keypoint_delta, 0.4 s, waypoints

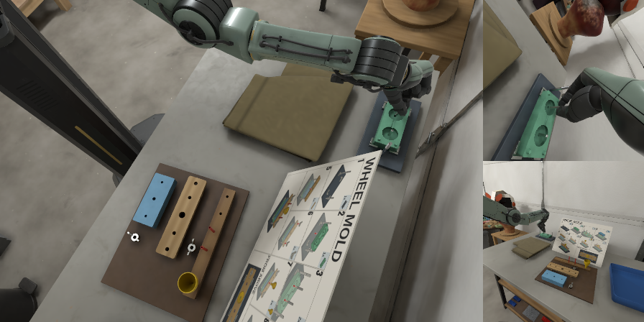R 336 642 413, 36 89 -29, 60 2 80, 0, tips 19 46 149, 22 66 151, 8 53 79, -14 50 70. Base. Camera 714, -9 91 40, 99 10 0

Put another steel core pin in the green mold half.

R488507498516495502516493502t501508498i501493498m500499501r500500500 B500500500
